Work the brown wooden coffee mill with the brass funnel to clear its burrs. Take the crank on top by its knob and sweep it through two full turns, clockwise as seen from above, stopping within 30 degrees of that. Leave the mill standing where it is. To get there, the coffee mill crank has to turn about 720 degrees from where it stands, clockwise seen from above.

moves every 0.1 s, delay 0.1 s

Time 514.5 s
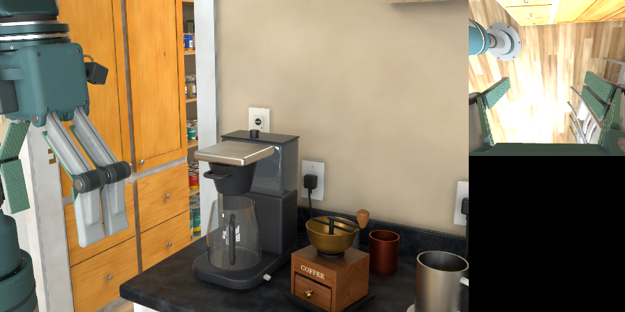C513 R445552392505600501579496439164e350439519

hold
R502500502
R506501505500501500500
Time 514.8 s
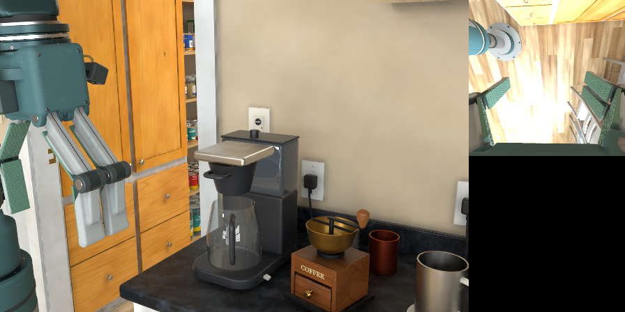C513 R445552392505600501579496439164e350439519

R513503511501502499500
R520504517501503498500
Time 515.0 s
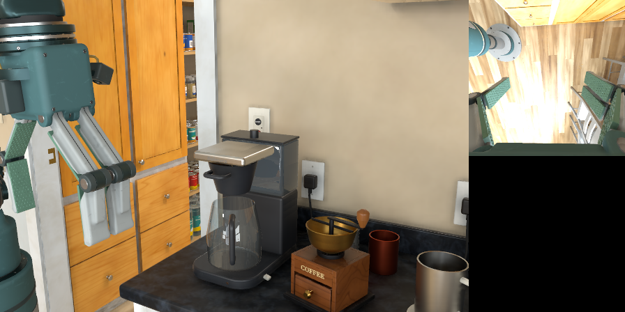C513 R447553393505600501578496438164e350439519

R528505524502505498500
R534506530502506498500
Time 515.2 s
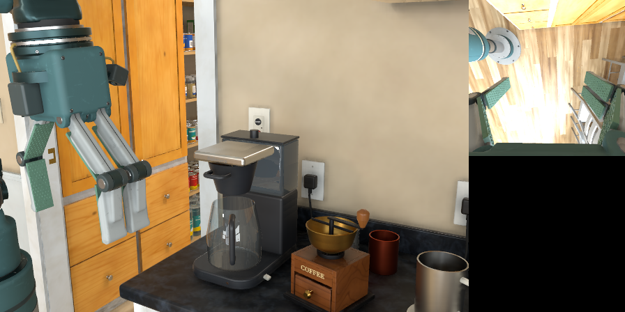C513 R454554399507600502576496435164e350439519

R539508534502506497500
R543508539503507496500
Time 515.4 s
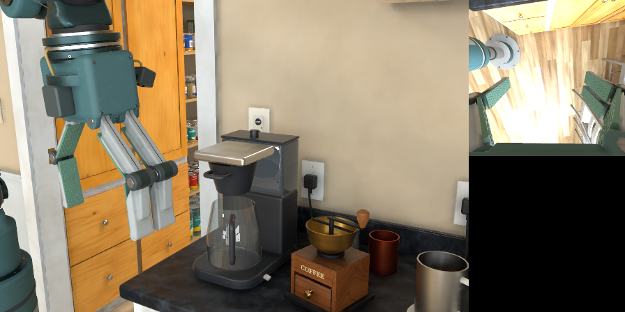C513 R460555405507600502573496432164e351439519

R546509539504507496500
R547509540504507495500
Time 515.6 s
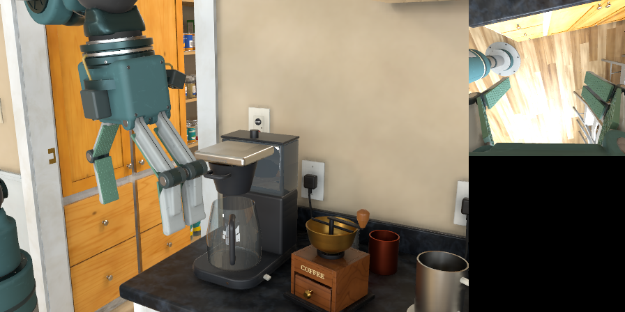C513 R473558415510599503568496427164e352439519

R548509541504507495500
R547509542504508495500
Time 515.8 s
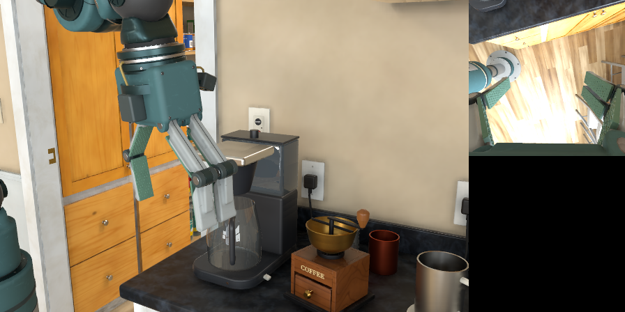C513 R481559422512599504565495424164e353439518

R548509541504508495500
R547508541504507495500
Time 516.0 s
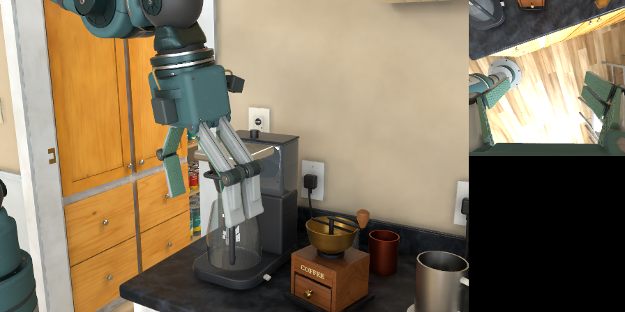C513 R491561431514599505559495420164e355440517

R548509541505507495500
R547509542505507494500
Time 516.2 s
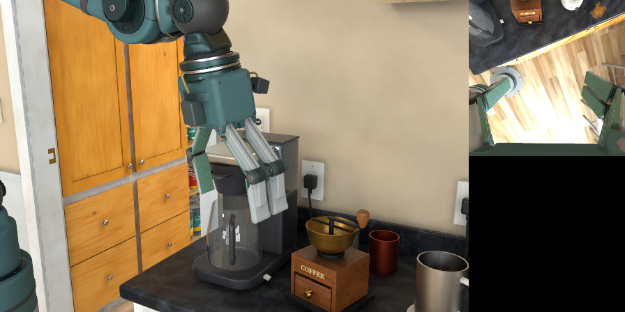C513 R502563440517598505555495416164e358440516

R547509541504507494500
R548509541504508495500
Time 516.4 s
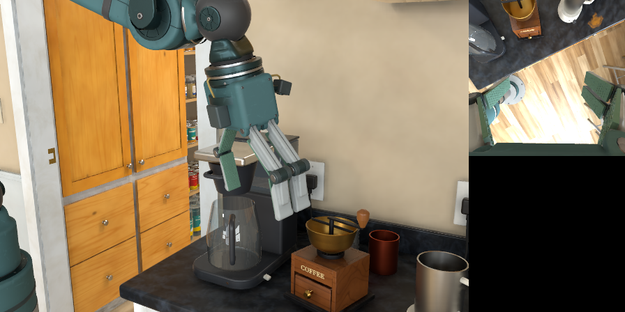C513 R512565449520598507550496413164e362440515

R548509541504508495500
R547509541504507495500
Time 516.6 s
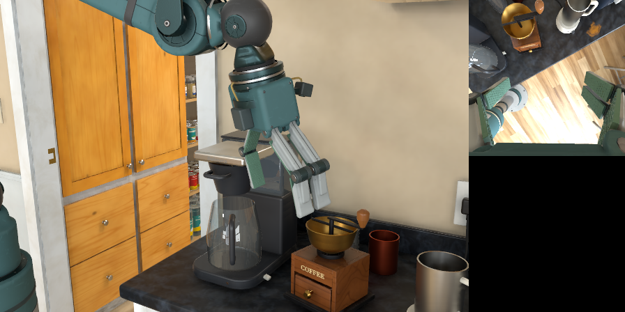C513 R523568458522597507544496410164e367441514

R546508540504507495500
R545508538504507495500
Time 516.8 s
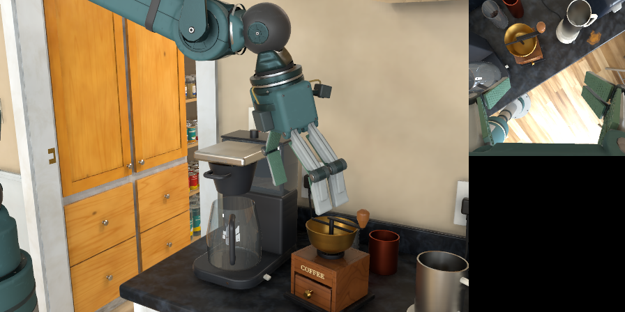C513 R536570469526596507537497407164e375442514

R540507535504506495500
R537507531503505495500
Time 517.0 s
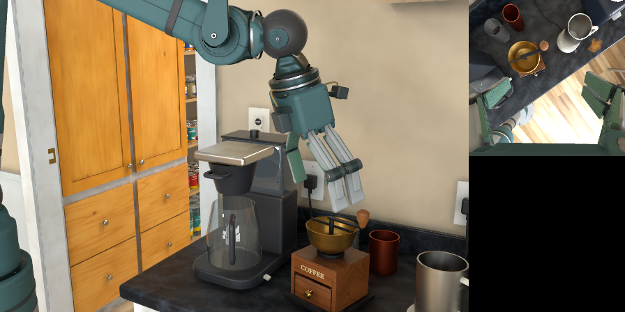C513 R543571475528596508533498406164e378443514

R531505527503505496500
R526504523503504497500
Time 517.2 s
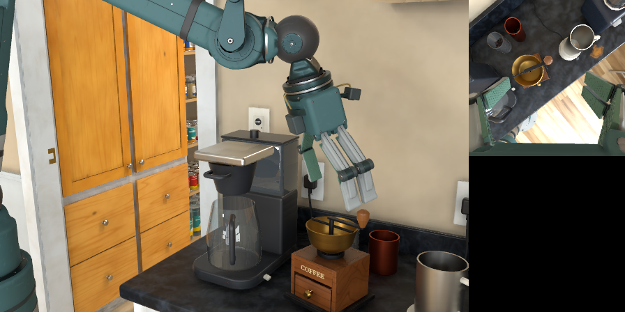C513 R552573483530595508528499404164e384444514

R519503516502503497500
R512502510
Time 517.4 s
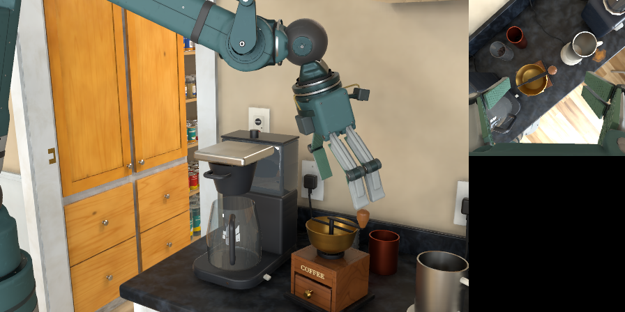C513 R556574486531595508526500403164e386445514

R505500505501501498500
R502500501
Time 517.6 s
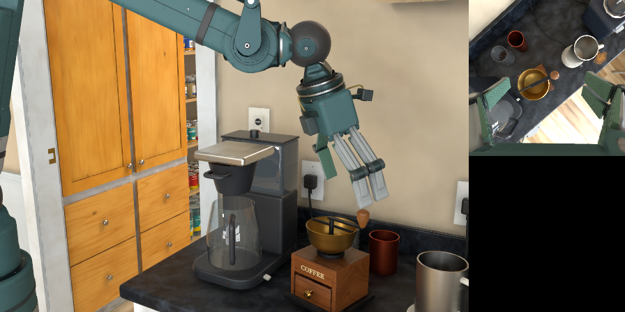C513 R558574488532594508525500403164e388445514

hold
hold
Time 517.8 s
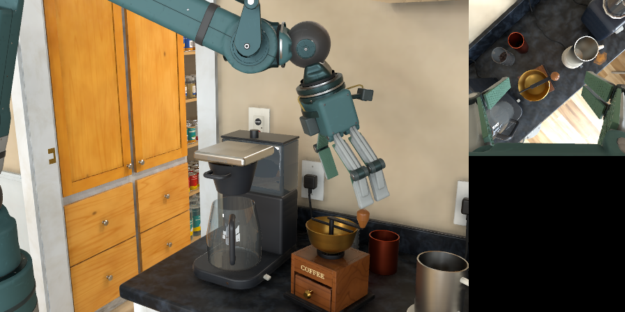C513 R558574488533594508525500403164e388445514

R503506494500500500460
R506512488500500500460
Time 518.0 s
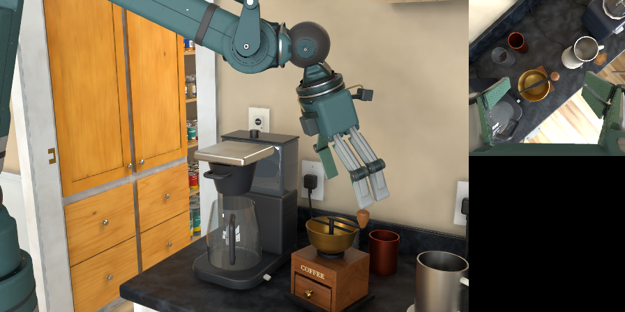C513 R558574488533594508525500403164e388445514

R509517488500499500460
R508518491
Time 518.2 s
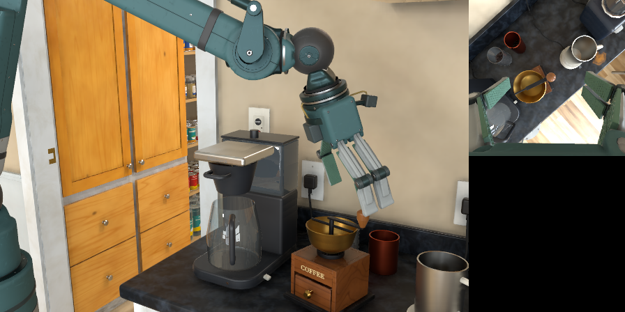C513 R560579485533594509525500403152e392447513

R507516495500500500460
R504511499500501500460
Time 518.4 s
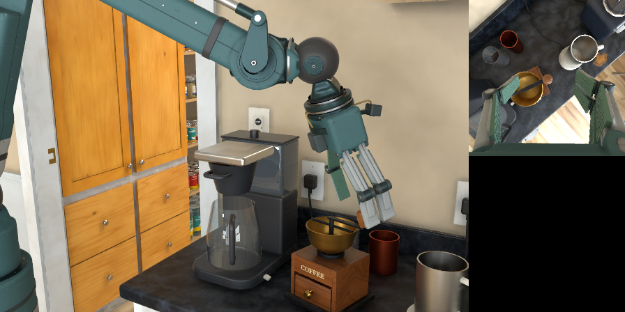C513 R562582483533594509526500403124e394447512

R501506500499501500460
R500501500499500500460
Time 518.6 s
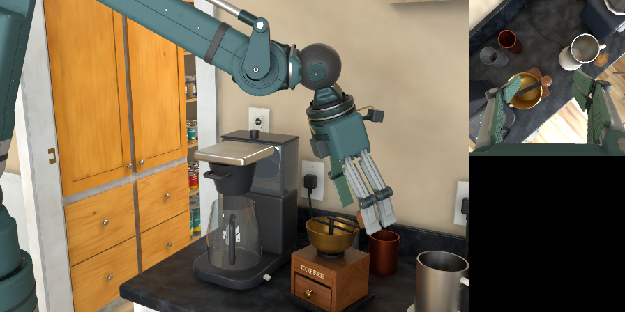C513 R563584483533594509525500403120e396448511

R500499500500500500460
R500500500500500500460
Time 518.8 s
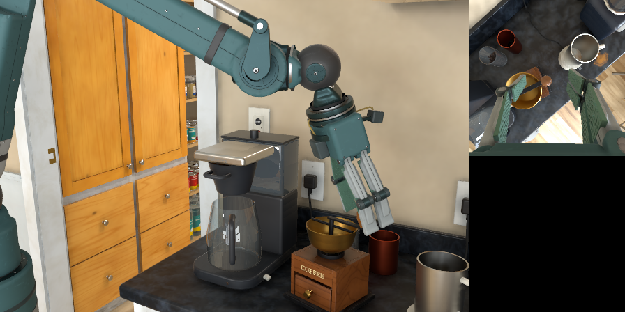C513 R563584483533594509525500403091e396448511

R500500500500500500474
hold
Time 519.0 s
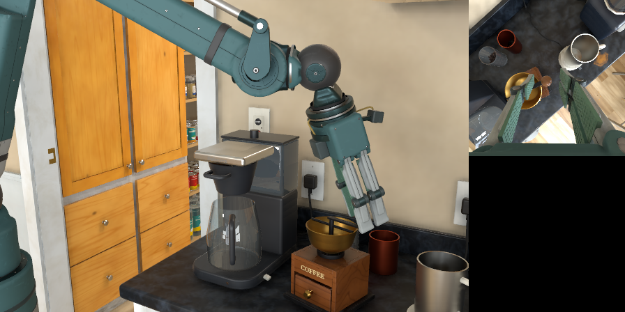C513 R563584483533594509525500403055e396448511

hold
hold
R500500500500500500465
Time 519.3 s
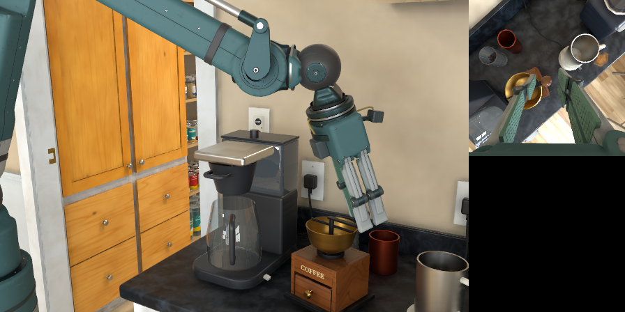C513 R563584483533594509525500403055e396448511

hold
hold
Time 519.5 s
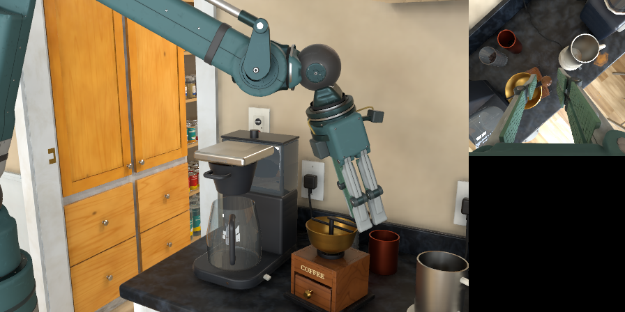C513 R563584483533594509525500403042e396448511

hold
hold
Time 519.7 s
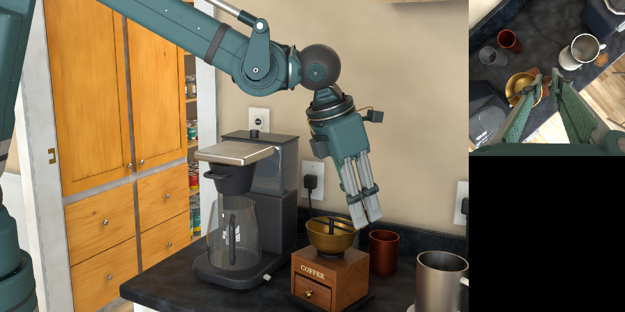C513 R562584483533594509525500403024e396448511

hold
R497500497
R492500493
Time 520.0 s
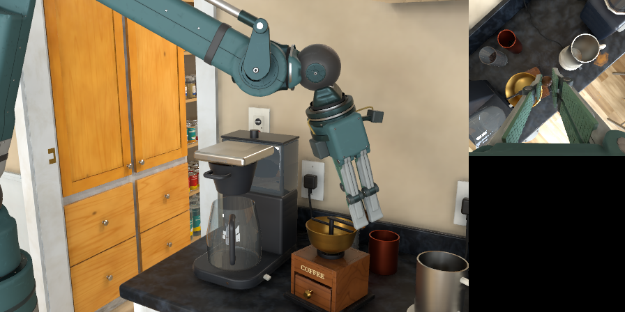C513 R562584483533594508525500403024e396448511

R484500490
R478500488
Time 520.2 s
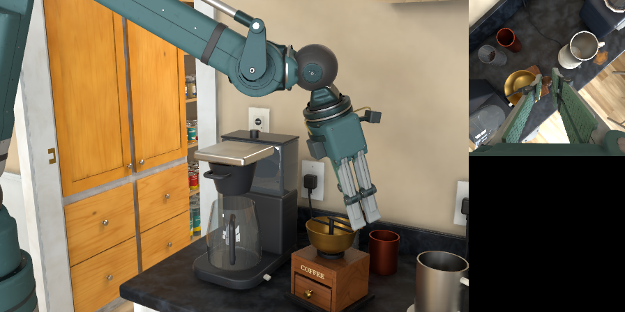C513 R560584482534594508524500403024e395448511

R472500490
R469500494
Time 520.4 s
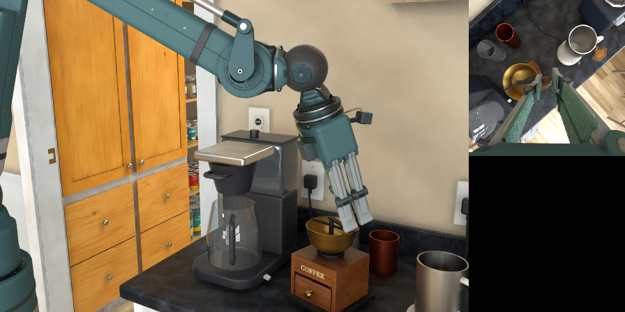C513 R555584479534594509525500403024e391447511

R468500500
R469500506
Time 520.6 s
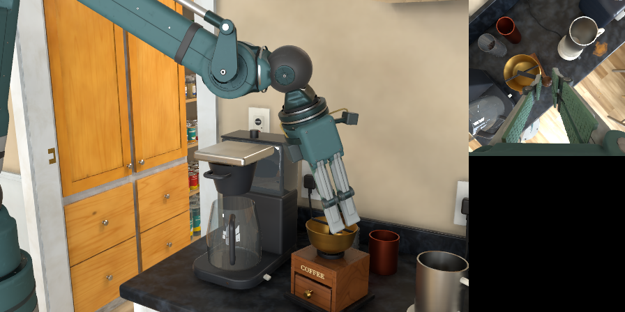C513 R548584479534593509525500403024e386445512

R471500512
R473500517
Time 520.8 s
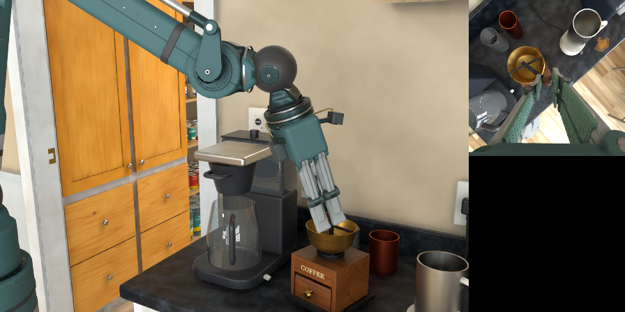C513 R542584481534594508524499403024e380443514

R477500522
R480500526
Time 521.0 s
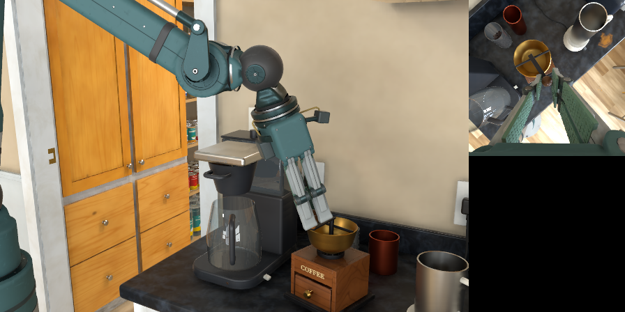C513 R536584485534594508524499403024e375442516

R486500529
R492500531501499501506
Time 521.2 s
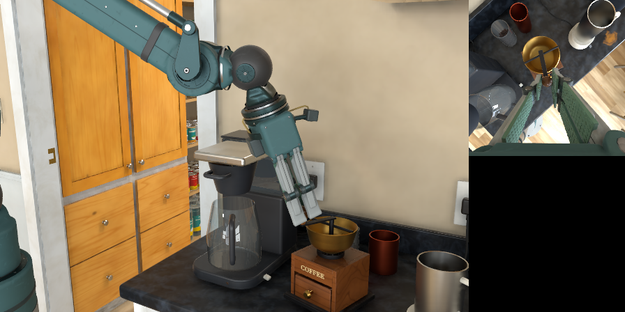C513 R532584491534594507524499403024e370441518

R498500533
R503500532
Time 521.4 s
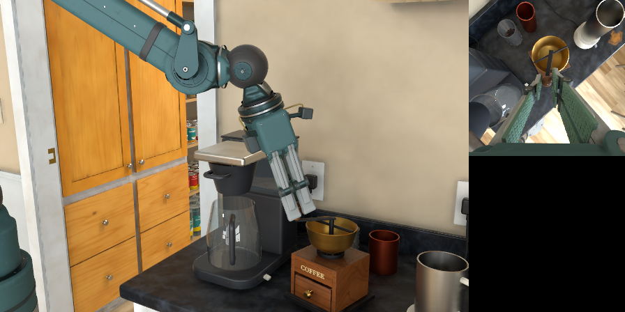C513 R531584499534594507524499403024e367441520

R509500531
R514500529
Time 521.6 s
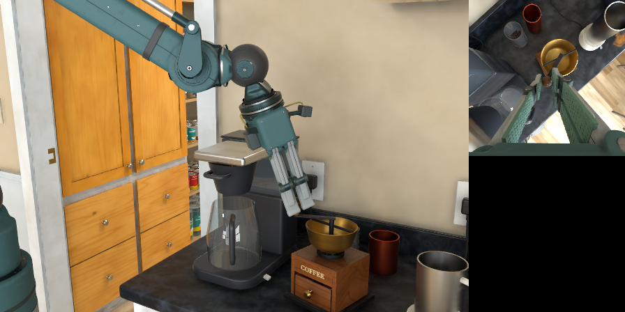C513 R533584506534594507524499403024e368441521

R519500526
R523500522502499500505
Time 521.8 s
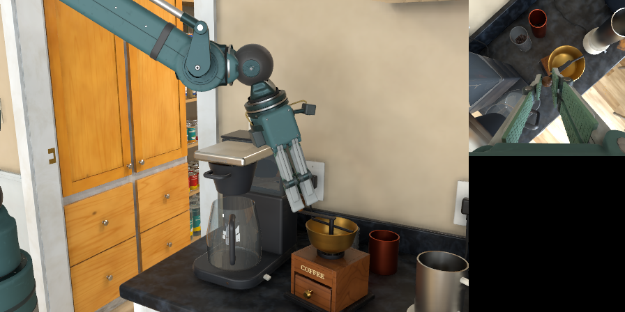C513 R536584510534594507524499403024e369441521

R527500516501499500500
R529500511
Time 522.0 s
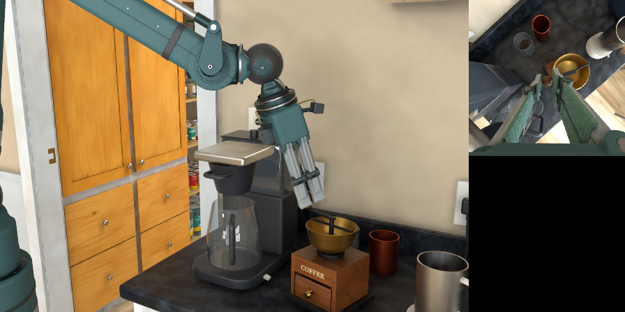C513 R541584515533594507524499403024e373442521

R531500506
R532500500
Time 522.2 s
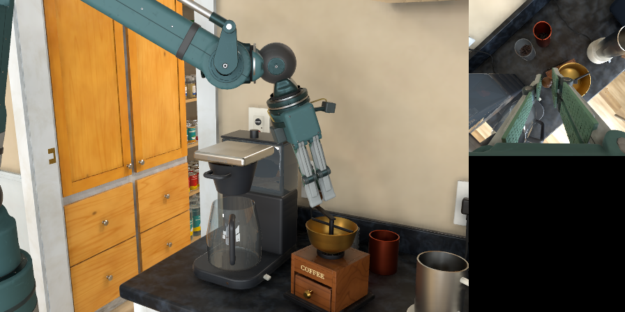C513 R549584517532594508525500403024e382444521

R531500493
R530500487
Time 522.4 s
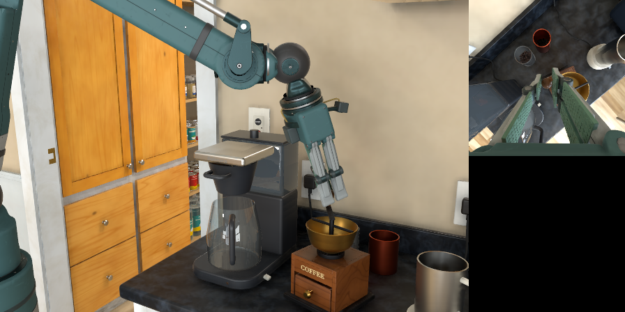C513 R555584516532594509524501403024e386444521

R527500480
R523500475
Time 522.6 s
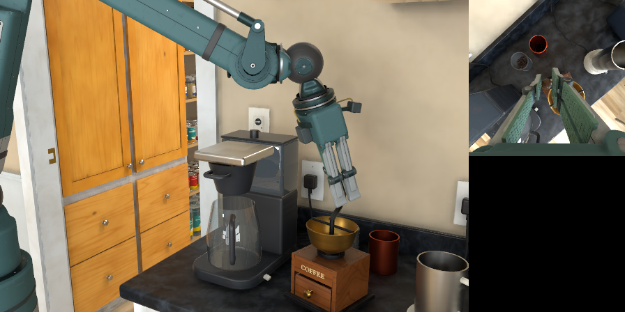C513 R561584514532594509525501403024e391446520

R518500471
R513500469
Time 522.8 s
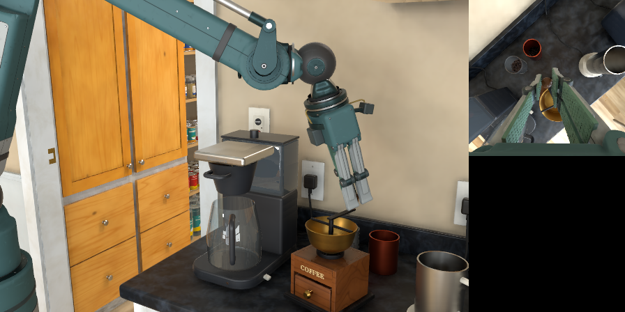C513 R567584507532594509525501403024e398448517

R507499467
R502499466
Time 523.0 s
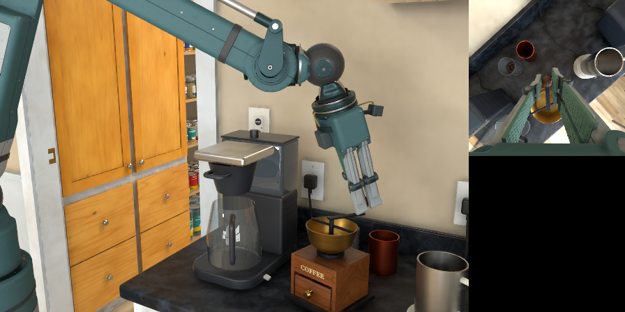C513 R569584502533594509525501403024e399449516

R496499466
R491500468
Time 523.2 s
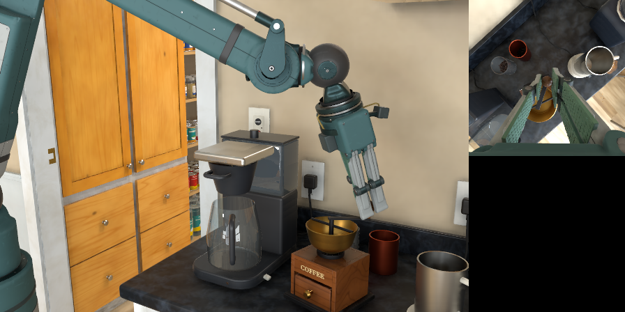C513 R568584493533594509525501403023e400449513

R485500471
R480500474
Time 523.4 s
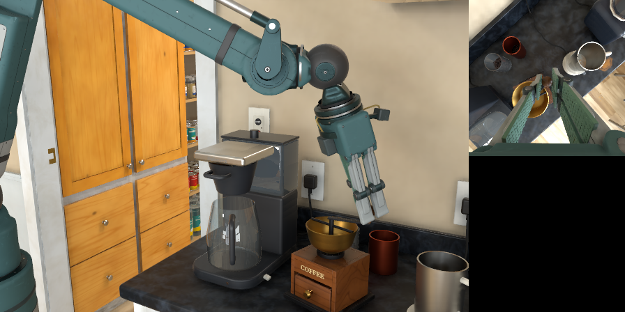C513 R567584488533594509525500403024e399449513

R476499477
R473499482
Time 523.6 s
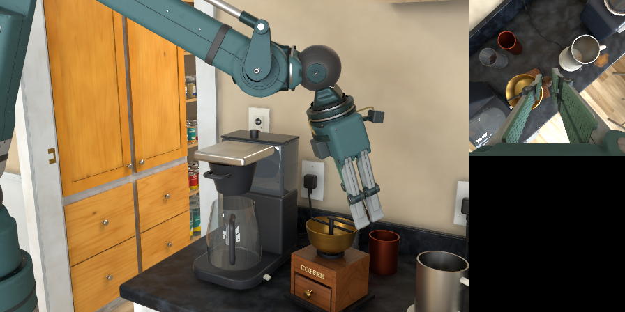C513 R561584482534594509524500403024e394447511

R470499488
R469499493
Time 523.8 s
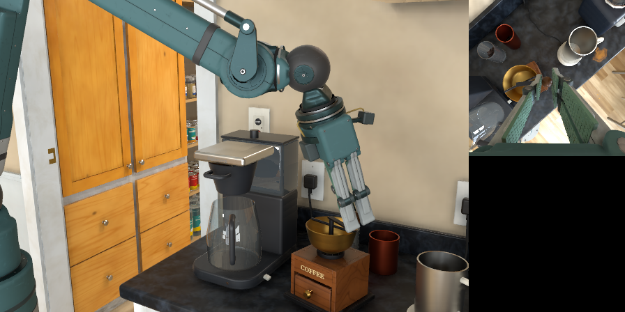C513 R556584480534594509525500403024e392447511

R468499499
R469499504
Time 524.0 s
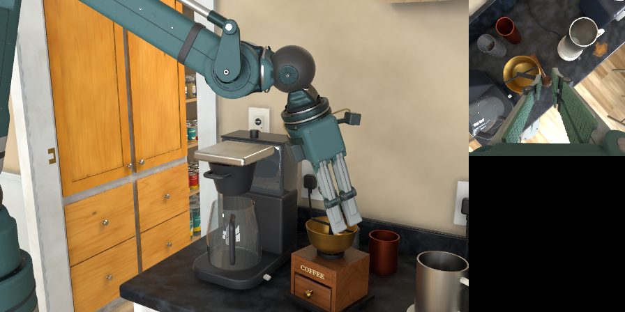C513 R547584479534594508524500403024e384444513

R470500510
R472500515
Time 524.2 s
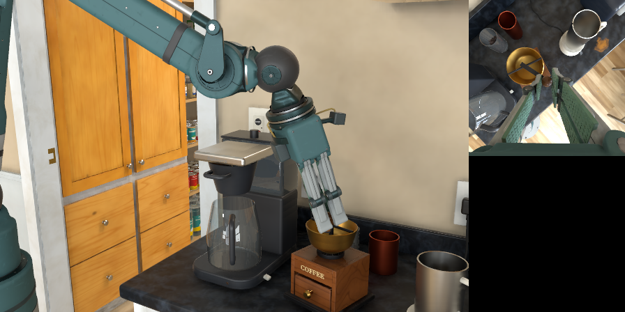C513 R542584480534594508524499403024e381444514

R476500521
R480500525
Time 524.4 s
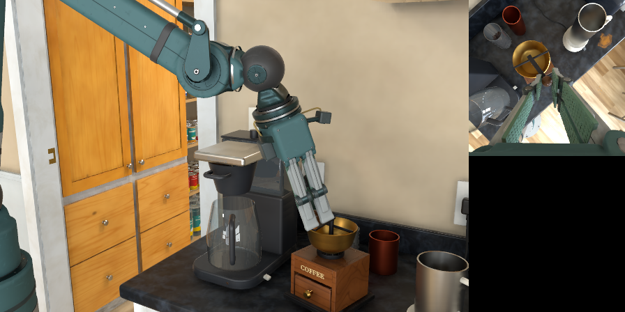C513 R537584484534594507524499403024e375442515

R485500528
R490500531
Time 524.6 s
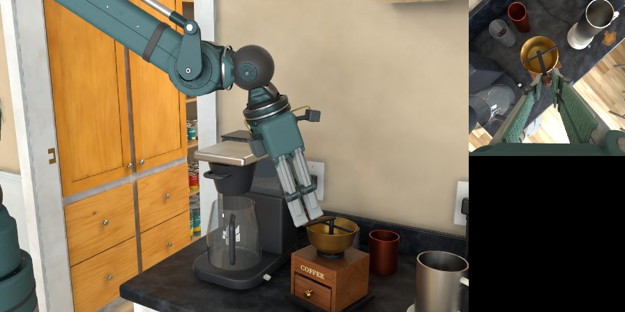C513 R532584491534594507524498403024e369441518

R495500533
R501500533
